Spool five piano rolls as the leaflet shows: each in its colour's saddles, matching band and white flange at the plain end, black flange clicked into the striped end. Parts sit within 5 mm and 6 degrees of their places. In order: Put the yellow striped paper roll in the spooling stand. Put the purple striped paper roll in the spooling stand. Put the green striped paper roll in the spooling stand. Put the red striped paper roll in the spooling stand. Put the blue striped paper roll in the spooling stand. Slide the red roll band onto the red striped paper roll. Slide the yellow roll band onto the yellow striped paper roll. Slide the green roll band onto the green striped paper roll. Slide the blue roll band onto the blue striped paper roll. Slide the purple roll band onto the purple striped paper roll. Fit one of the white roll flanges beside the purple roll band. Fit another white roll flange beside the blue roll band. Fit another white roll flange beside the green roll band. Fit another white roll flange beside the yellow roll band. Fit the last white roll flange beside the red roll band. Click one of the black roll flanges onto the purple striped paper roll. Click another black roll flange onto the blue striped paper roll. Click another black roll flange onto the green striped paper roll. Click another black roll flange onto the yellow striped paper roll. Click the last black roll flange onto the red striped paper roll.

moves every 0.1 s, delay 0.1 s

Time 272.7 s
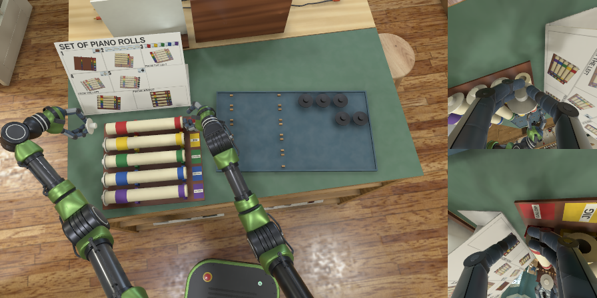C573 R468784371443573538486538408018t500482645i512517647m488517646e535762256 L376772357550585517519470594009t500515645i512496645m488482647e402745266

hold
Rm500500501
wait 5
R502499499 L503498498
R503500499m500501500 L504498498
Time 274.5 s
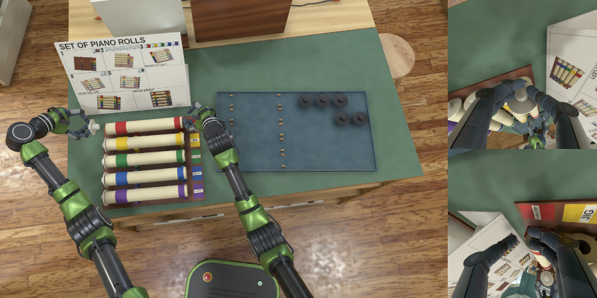C573 R468784371443573538486538408018t500482645i512517647m488517647e535763256 L377778358542589517522473594009t500515645i512496645m488482647e405749266

L505523504499501512500
R501498498 L507515502500500508500
L508508500
L507504499500500502500
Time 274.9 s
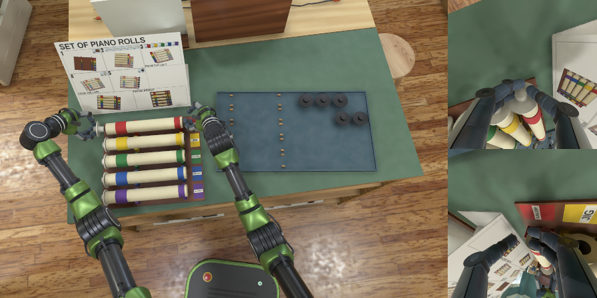C573 R468784371443573538486538408018t500482645i512517647m488517647e535763256 L379785359530594515525477594009t500515645i512496645m488482647e409754266

hold
hold
hold
L501499499
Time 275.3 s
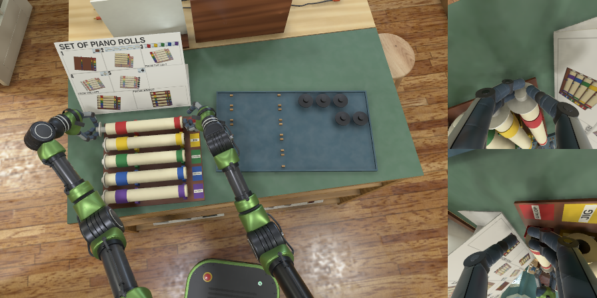C573 R468784371443573538486538408018t500482645i512517647m488517647e535763256 L380786359529594515525477594009t500515645i512496645m488482647e410754266

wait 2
L502499499
L504499499
L505499499
L506499499
L506499499
